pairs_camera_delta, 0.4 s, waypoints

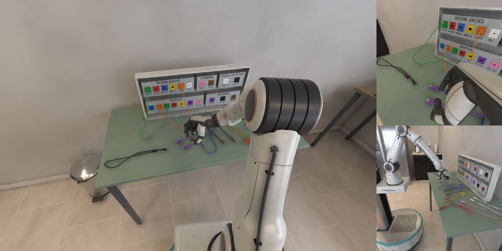R 6 78 870, -40 81 44, -54 -59 60, 12, tips 24 43 154, 25 90 156, 9 62 105, -14 57 94, -30 56 85. Base. Camera 731, 0 -72 -70

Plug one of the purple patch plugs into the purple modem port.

position x=+13 y=+8 z=+13 rotation rx=-1.1 ry=-1.6 rz=+0.9 grip=+1 thumb thumb_x=+0 thumb_y=+0 thumb_z=+0 index index_x=+0 index_y=+0 index_z=+0 middle middle_x=+0 middle_y=+0 middle_z=+0 ring ring_x=+0 ring_y=+0 ring_z=+0 little little_x=+0 little_y=+0 little_z=+0 | base forward=+0 left=+1 turn_left=+0.0
